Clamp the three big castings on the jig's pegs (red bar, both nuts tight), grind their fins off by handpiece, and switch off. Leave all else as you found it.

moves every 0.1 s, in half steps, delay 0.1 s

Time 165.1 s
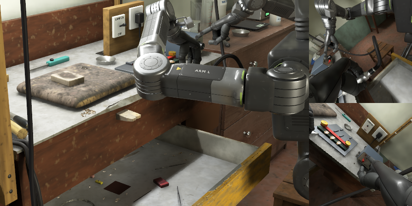C521 R565620705500600500414500551000t533578595i527644596m506540564r490538559l479538554e656596719 L534623649507599492427500431019t516472624i522437626m505437625r488438622l472441609e505602566

hold
Lt499476492i498515495
hold
hold
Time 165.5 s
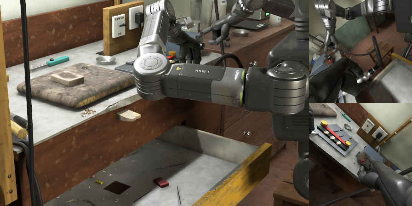C521 R565620705500600500414500551000t533578595i527644596m506540564r490538559l479538554e656596719 L534623649507599492427500431019t515471624i520437626m505437625r488438622l472441609e505602566

hold
hold
hold
hold
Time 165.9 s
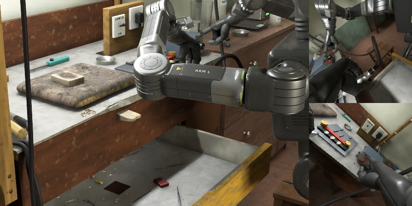C521 R565620705500600500414500551000t533578595i527644596m506540564r490538559l479538554e656596719 L534623649507599492427500431019t515471624i520437626m505437625r488439622l472441609e505602566

hold
hold
hold
hold
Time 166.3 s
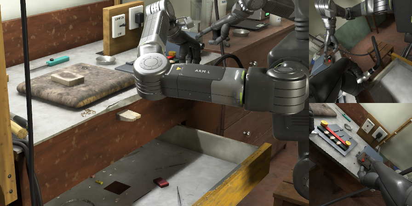C521 R565620705500600500414500551000t533578595i527644596m506540564r490538559l479538554e656596719 L534623649507599492427500431019t515471624i520437626m505437625r488439622l472441609e505602566

L504486498
L506476497
L512474507
L515484518500498500500
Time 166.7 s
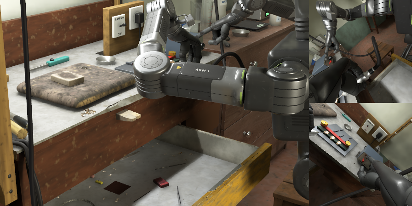C521 R565620705500600500414500551000t533578595i527644596m506540564r490538559l479538554e656596719 L535621649507599492427500431019t515471624i520437626m505437625r488439622l472441609e505601567

L516492528
L517496531
L515498527
L512500519
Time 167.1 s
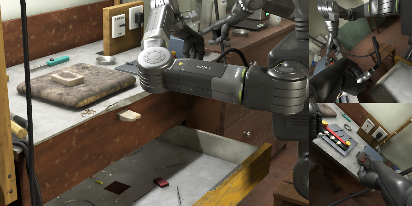C521 R565620705500600500414500551000t533578595i527644596m506540564r490538559l479538554e656596719 L538620655507599492428500431019t515471624i520437626m505437625r488439622l472441609e507599572

L509502508
L504502500
L502504497
L502506497
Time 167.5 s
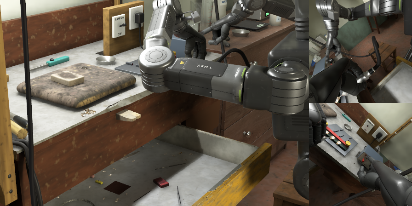C521 R565620705500600500414500551000t533578595i527644596m506540564r490538559l479538554e656596719 L539620657507599492428500431019t515471624i520437626m505437625r488439622l472441609e508599574

L502508497
L502510497
hold
L502502497
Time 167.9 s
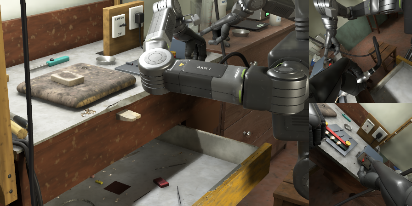C521 R565620705500600500414500551000t533578595i527644596m506540564r490538559l479538554e656596719 L539623657507599492428500431019t515471624i519437626m505437625r488439621l472441609e508601574

hold
hold
hold
L500498496
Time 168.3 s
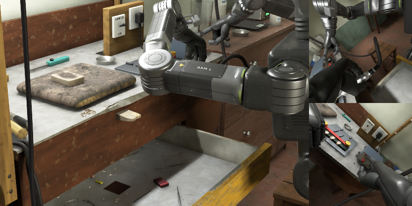C521 R565620705500600500414500551000t533578595i527644596m506540564r490538559l479538554e656596719 L539623657507599492428500431019t515472624i519437626m505437625r488439621l472441609e508601574

hold
hold
L501498498
hold
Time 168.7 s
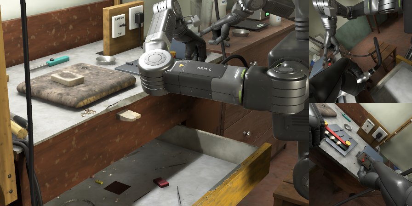C521 R565620705500600500414500551000t533578595i527644596m506540564r490538559l479538554e656596719 L539623656507599492428500431019t515472624i519437626m505437625r488439621l472441609e507601574

hold
hold
hold
hold
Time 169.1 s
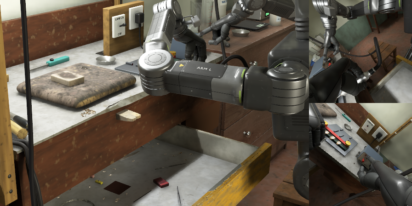C521 R565620705500600500414500551000t533578595i527644596m506540564r490538559l479538554e656596719 L539623657507599492428500431019t515472624i519437626m505437625r488439621l472441609e507602574

Lt498476492i501515494m500505498
hold
hold
hold
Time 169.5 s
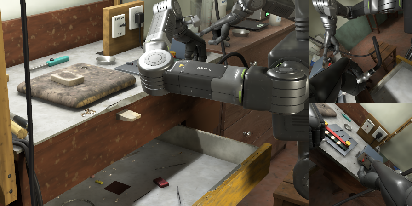C521 R565620705500600500414500551000t533578595i527644596m506540564r490538559l479538554e656596719 L539624657507599492428500431019t514472624i521438625m504437625r488438622l472441609e507602574

hold
hold
hold
Lt501476492i500513495r500505498
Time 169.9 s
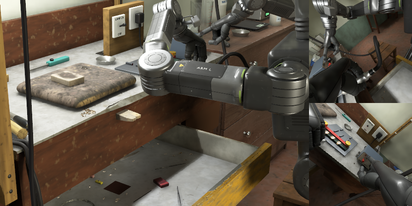C521 R565620705500600500414500551000t533578595i527644596m506540564r490538559l479538554e656596719 L539624657507599492428500431019t514472624i521438625m504437625r488438622l472441609e507602574

hold
hold
hold
hold
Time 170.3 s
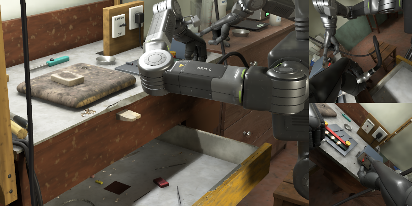C521 R565620705500600500414500551000t533578595i527644596m506540564r490538559l479538554e656596719 L539623657507599492428500431019t514472624i522438625m504437625r487438622l472441609e507602574

hold
hold
hold
hold
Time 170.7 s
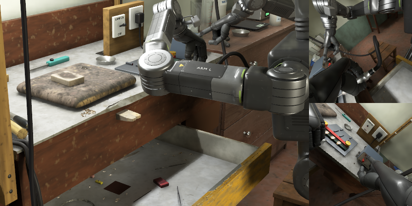C521 R565620705500600500414500551000t533578595i527644596m506540564r490538559l479538554e656596719 L539623657507599492428500431019t514472624i522438625m504437625r487438622l472441609e507602574

hold
hold
Lt502475492
hold
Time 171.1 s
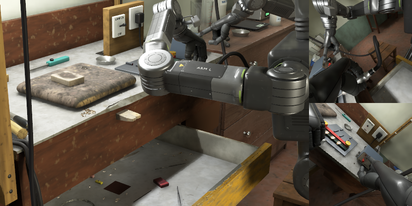C521 R565620705500600500414500551000t533578595i527644596m506540564r490538559l479538554e656596719 L539623657507599492428500431019t514472624i522438625m504437625r487438622l472441609e507602574

hold
hold
hold
hold
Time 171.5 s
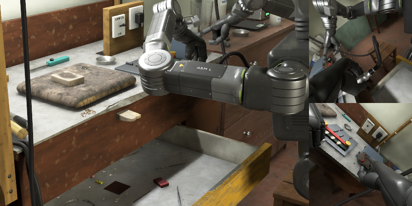C521 R565620705500600500414500551000t533578595i527644596m506540564r490538559l479538554e656596719 L539623657507599492428500431019t515472624i522438625m504437625r487438622l472441609e507602574

hold
hold
hold
L506498494
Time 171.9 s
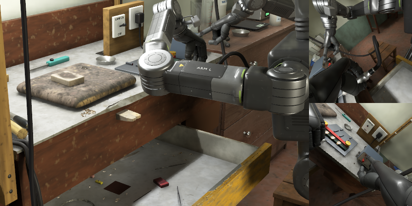C521 R565620705500600500414500551000t533578595i527644596m506540564r490538559l479538554e656596719 L539623657507599492428500431019t515472625i522438625m504437625r487438622l472441609e507602574

L509498492
L510494490
L509490492500502500500
L506480494
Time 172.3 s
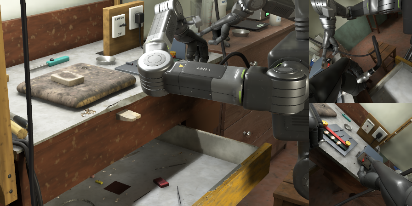C521 R565620705500600500414500551000t533578595i527644596m506540564r490538559l479538554e656596719 L541623655507599492428500431019t515472625i522438625m504437625r487438622l472441609e507602573

L502474497
L493474500
L486484504e502484504
L489494503
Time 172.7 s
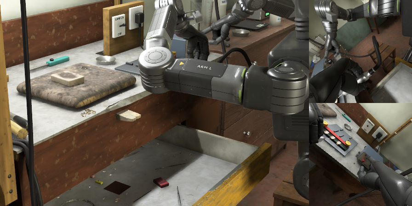C521 R565620705500600500414500551000t533578595i527644596m506540564r490538559l479538554e656596719 L540620656507599492427500431019t515472625i522438625m504437625r487438621l472441609e508600574

L496502500
L499506497
L500508496
L503508495
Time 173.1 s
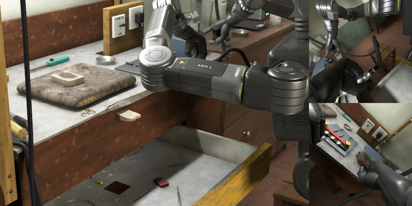C521 R565620705500600500414500551000t533578595i527644596m506540564r490538559l479538554e656596719 L539621656507599492427500431019t515472625i522438625m504437625r487438621l472441609e508599574

L503508495
L502506497
hold
L502498497502500501500
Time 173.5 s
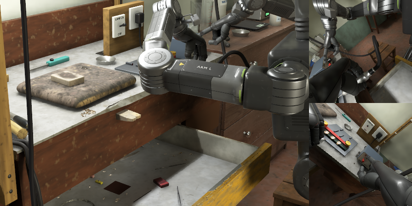C521 R565620705500600500414500551000t533578595i527644596m506540564r490538559l479538554e656596719 L539623656507599491427500431019t515472625i522438625m504437625r487438621l472441609e507600573

L502498497
hold
Lt502475492i498514496
hold
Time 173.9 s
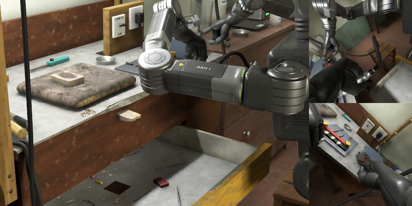C521 R565620705500600500414500551000t533578595i527644596m506540564r490538559l479538554e656596719 L539623656507599492427500431019t515472625i522438625m504437625r487438621l472441609e507601573

L501498498
hold
hold
hold
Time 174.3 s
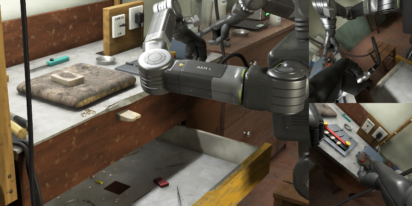C521 R565620705500600500414500551000t533578595i527644596m506540564r490538559l479538554e656596719 L539623656507599492427500431019t516471625i520436626m504437625r487439621l472441609e507601573

Lt501477492i500516494
hold
hold
hold
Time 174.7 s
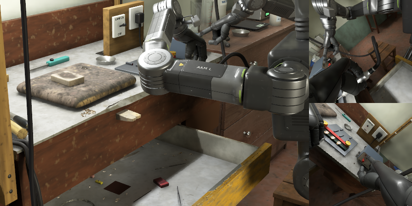C521 R565620705500600500414500551000t533578595i527644596m506540564r490538559l479538554e656596719 L539623656507599492427500431019t516471625i521437626m504437625r487439621l472441609e507601573

hold
hold
hold
hold
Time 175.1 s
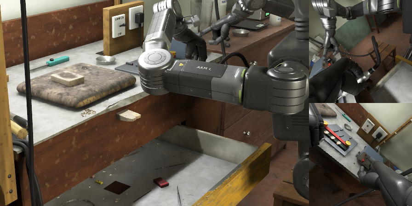C521 R565620705500600500414500551000t533578595i527644596m506540564r490538559l479538554e656596719 L539623656507599492427500431019t516471625i521437626m504437625r487439621l472441609e507601573

Lt500476492
hold
hold
hold
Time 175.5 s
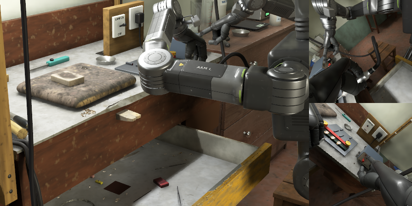C521 R565620705500600500414500551000t533578595i527644596m506540564r490538559l479538554e656596719 L539623656507599492427500431019t516471625i521437626m504437625r487439621l472441609e507601573

hold
hold
hold
hold
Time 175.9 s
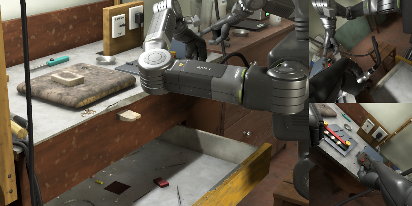C521 R565620705500600500414500551000t533578595i527644596m506540564r490538559l479538554e656596719 L539623656507599492427500431019t516471625i521437626m504437625r487439621l472441609e507601573

hold
Lt499476492
hold
hold
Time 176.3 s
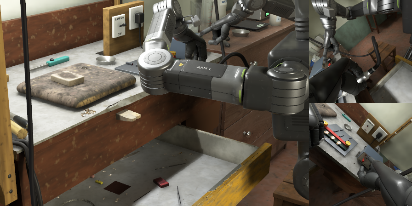C521 R565620705500600500414500551000t533578595i527644596m506540564r490538559l479538554e656596719 L539623656507599492427500431019t515471625i521437626m504437625r487439621l472441609e507601573

hold
hold
hold
hold
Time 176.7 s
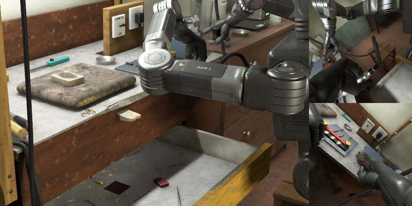C521 R565620705500600500414500551000t533578595i527644596m506540564r490538559l479538554e656596719 L539623656507599492427500431019t515471625i521437626m504437625r487439621l472441609e507601573

hold
hold
hold
hold
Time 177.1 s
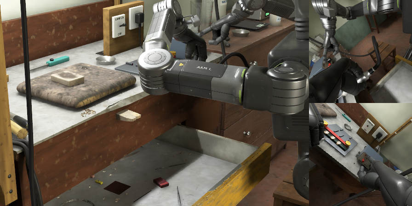C521 R565620705500600500414500551000t533578595i527644596m506540564r490538559l479538554e656596719 L539623656507599492427500431019t515471625i521437626m504437625r487439621l472441609e507601573

hold
hold
hold
hold
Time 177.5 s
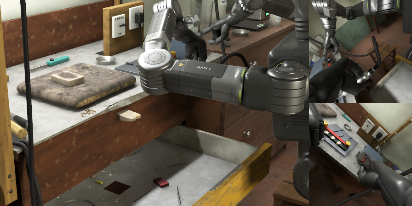C521 R565620705500600500414500551000t533578595i527644596m506540564r490538559l479538554e656596719 L539623656507599492427500431019t515471625i521437626m504437625r487439621l472441609e507601573

hold
hold
hold
hold
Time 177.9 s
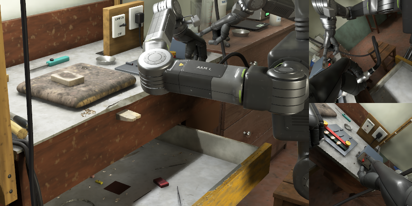C521 R565620705500600500414500551000t533578595i527644596m506540564r490538559l479538554e656596719 L539623656507599492427500431019t515471625i521437626m504437625r487439621l472441609e507601573

hold
hold
hold
hold
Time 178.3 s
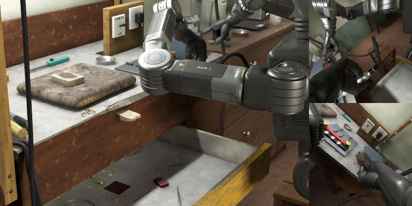C521 R565620705500600500414500551000t533578595i527644596m506540564r490538559l479538554e656596719 L539623656507599492427500431019t515471625i521437626m504437625r487439621l472441609e507601573

hold
hold
hold
hold
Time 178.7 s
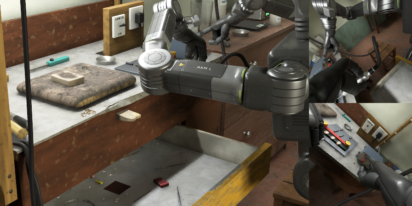C521 R565620705500600500414500551000t533578595i527644596m506540564r490538559l479538554e656596719 L539623656507599492427500431019t515471625i521437626m504437625r487439621l472441609e507601573

hold
hold
hold
hold
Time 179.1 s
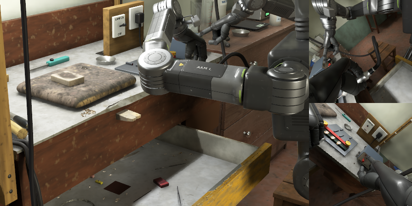C521 R565620705500600500414500551000t533578595i527644596m506540564r490538559l479538554e656596719 L539623656507599492427500431019t515471625i521437626m504437625r487439621l472441609e507601573

hold
Lt498476492m500505499
hold
hold
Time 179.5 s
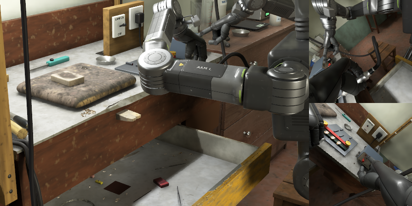C521 R565620705500600500414500551000t533578595i527644596m506540564r490538559l479538554e656596719 L539623656507599492427500431019t515471625i521437626m504437625r487439621l472441609e507601573

hold
hold
hold
hold
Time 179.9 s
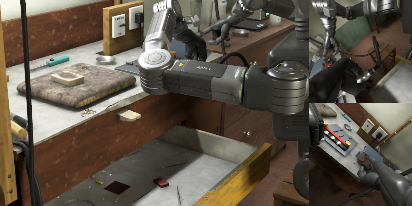C521 R565620705500600500414500551000t533578595i527644596m506540564r490538559l479538554e656596719 L539623656507599492427500431019t514471625i521437626m504437626r487438621l472441609e507601573

hold
hold
Lt500476492m500505498
hold
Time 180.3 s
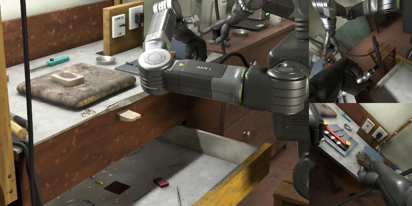C521 R565620705500600500414500551000t533578595i527644596m506540564r490538559l479538554e656596719 L539623656507599492427500431019t514471625i521437626m504437626r487438621l472441609e507601573

hold
hold
hold
hold
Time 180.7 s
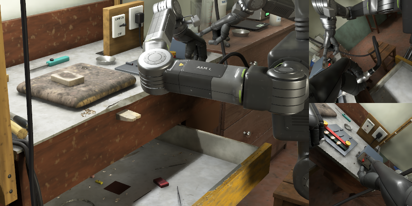C521 R565620705500600500414500551000t533578595i527644596m506540564r490538559l479538554e656596719 L539623656507599492427500431019t514471625i521437626m504437626r487438621l472441609e507601573

hold
hold
hold
hold
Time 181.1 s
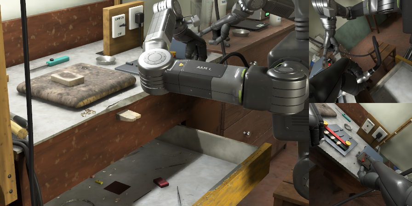C521 R565620705500600500414500551000t533578595i527644596m506540564r490538559l479538554e656596719 L539623656507599492427500431019t514471625i521437626m504437626r487438621l472441609e507601573

hold
hold
hold
Lt501476492
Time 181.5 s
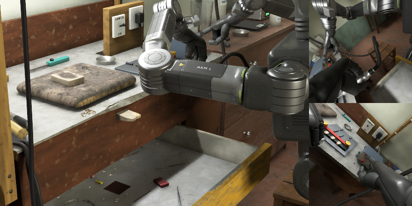C521 R565620705500600500414500551000t533578595i527644596m506540564r490538559l479538554e656596719 L539623656507599492427500431019t514471625i521437626m504437626r487438621l472441609e507601573

hold
hold
hold
hold
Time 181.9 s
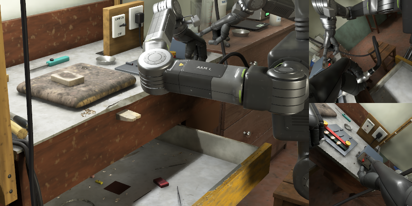C521 R565620705500600500414500551000t533578595i527644596m506540564r490538559l479538554e656596719 L539623656507599492427500431019t515471625i521437626m504437626r487438621l472441609e507601573

hold
hold
hold
hold
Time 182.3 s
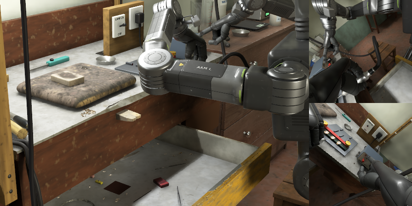C521 R565620705500600500414500551000t533578595i527644596m506540564r490538559l479538554e656596719 L539623656507599492427500431019t515471625i521437626m504437626r487438621l472441609e507601573

hold
hold
hold
hold
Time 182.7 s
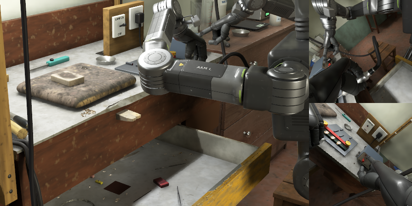C521 R565620705500600500414500551000t533578595i527644596m506540564r490538559l479538554e656596719 L539623656507599492427500431019t515471625i521437626m504437626r487438621l472441609e507601573

hold
hold
hold
hold
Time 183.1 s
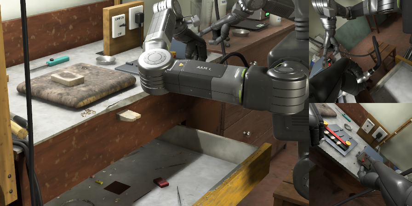C521 R565620705500600500414500551000t533578595i527644596m506540564r490538559l479538554e656596719 L539623656507599492427500431019t515471625i521437626m504437626r487438621l472441609e507601573

hold
hold
hold
hold
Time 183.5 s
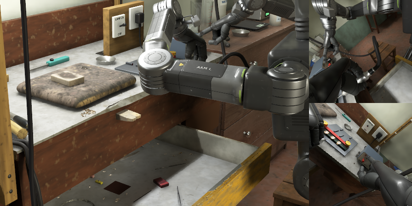C521 R565620705500600500414500551000t533578595i527644596m506540564r490538559l479538554e656596719 L539623656507599492427500431019t515471625i521437626m504437626r487438621l472441609e507601573

hold
hold
hold
hold
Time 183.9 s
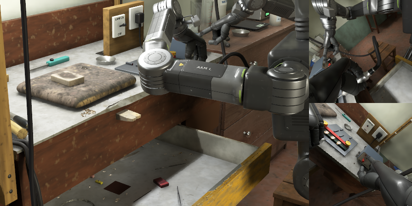C521 R565620705500600500414500551000t533578595i527644596m506540564r490538559l479538554e656596719 L539623656507599492427500431019t515471625i521437626m504437626r487438621l472441609e507601573

hold
hold
hold
Lt502475491m500506497r501504499
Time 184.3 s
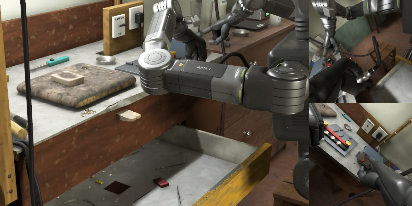C521 R565620705500600500414500551000t533578595i527644596m506540564r490538559l479538554e656596719 L539623656507599492427500431019t515471625i521437626m504437626r487438621l472441609e507601573

hold
hold
hold
hold
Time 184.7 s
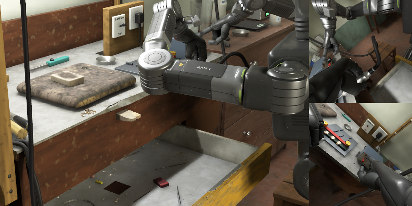C521 R565620705500600500414500551000t533578595i527644596m506540564r490538559l479538554e656596719 L539623656507599492427500431019t515471624i521437626m504437625r488438622l472441609e507601573

hold
hold
hold
hold
